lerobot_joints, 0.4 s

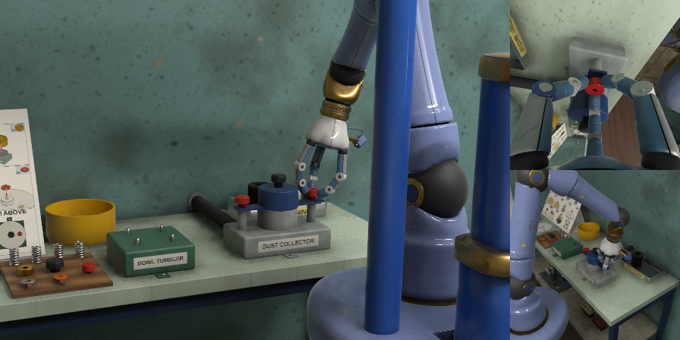R joints -20 13 -29 116 26 58 174, 439 30 114, 0 27 -96, -96 28 8, 22, tips 0 -18 145, 16 8 145, -18 9 146. Torso joints 441. Base. Camera -1069 747 521, 91 -36 -22, -36 -93 1
{"j1.pos": -20.2, "j2.pos": 12.7, "j3.pos": -28.9, "j4.pos": 116.3, "j5.pos": 25.7, "j6.pos": 57.6, "j7.pos": 173.5, "grip.pos": 15, "thumb_x.pos": 0.0, "thumb_y.pos": -18.5, "thumb_z.pos": 145.1, "index_x.pos": 15.9, "index_y.pos": 8.0, "index_z.pos": 145.3, "middle_x.pos": -18.2, "middle_y.pos": 9.5, "middle_z.pos": 146.4, "t1.pos": 440.6, "forward.pos": 0.0, "left.pos": 0.0, "turn_left.pos": 0.0}

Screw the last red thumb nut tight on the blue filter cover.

{"j1.pos": -20.1, "j2.pos": 12.9, "j3.pos": -28.7, "j4.pos": 116.3, "j5.pos": 26.0, "j6.pos": 57.7, "j7.pos": 173.1, "grip.pos": 20, "thumb_x.pos": 0.0, "thumb_y.pos": -22.4, "thumb_z.pos": 145.5, "index_x.pos": 18.9, "index_y.pos": 9.5, "index_z.pos": 145.6, "middle_x.pos": -21.2, "middle_y.pos": 11.0, "middle_z.pos": 146.9, "t1.pos": 440.5, "forward.pos": 0.2, "left.pos": 0.0, "turn_left.pos": 0.0}
